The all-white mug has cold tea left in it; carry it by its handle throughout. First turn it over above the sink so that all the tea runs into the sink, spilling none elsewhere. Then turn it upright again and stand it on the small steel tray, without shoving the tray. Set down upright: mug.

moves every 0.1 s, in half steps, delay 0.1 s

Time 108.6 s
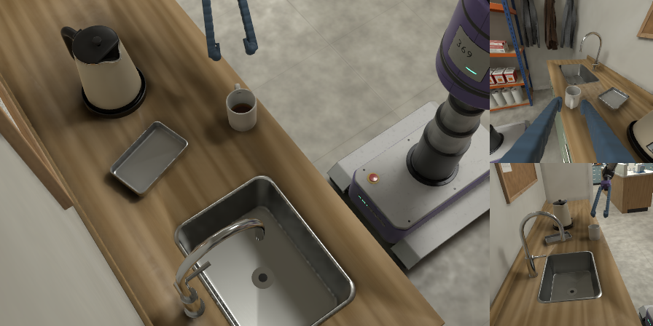C563 R481810488516559421402500480066e533667546

hold
hold
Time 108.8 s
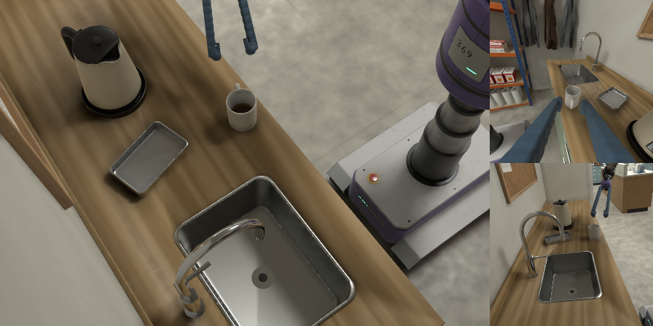C563 R481810488516560421402500480066e533667546

R502496500
R502494500
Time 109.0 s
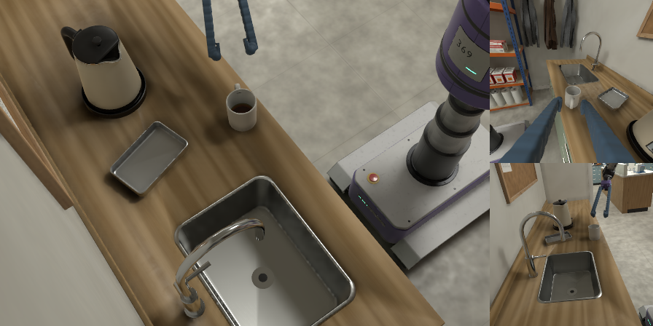C563 R481810488516560421402500480066e533666546

hold
hold
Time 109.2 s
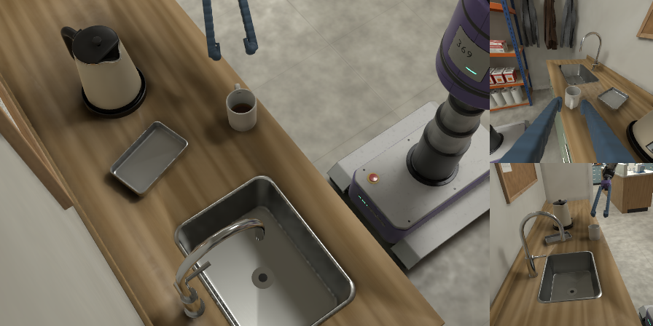C563 R481810488516560421402500480066e533666546

hold
R500506498
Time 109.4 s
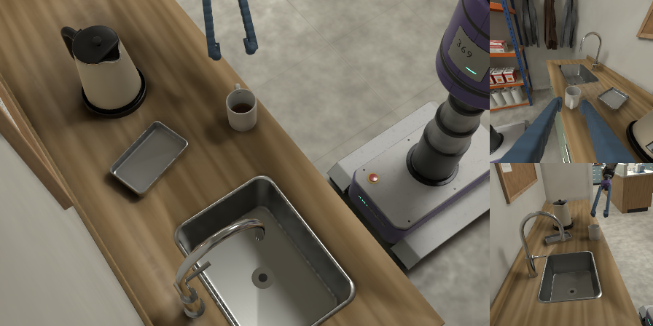C563 R481810488516560421402500480066e533666546

R499518492
R500534480
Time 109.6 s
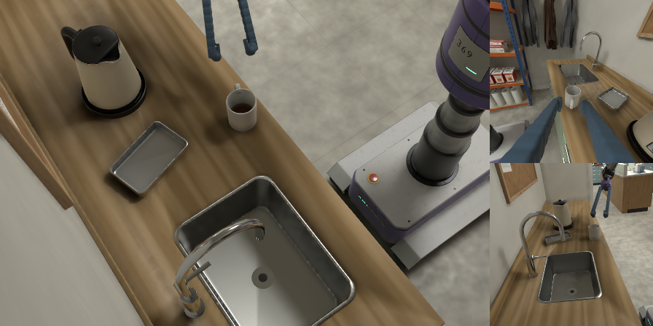C563 R481812487516560421402500480066e532668546

R503542468498498500483
R508544459
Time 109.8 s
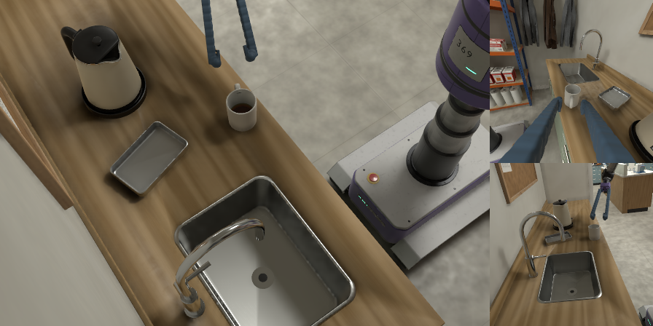C563 R481817484517559421402500479061e530672544

R509540455500500500478
R510530459
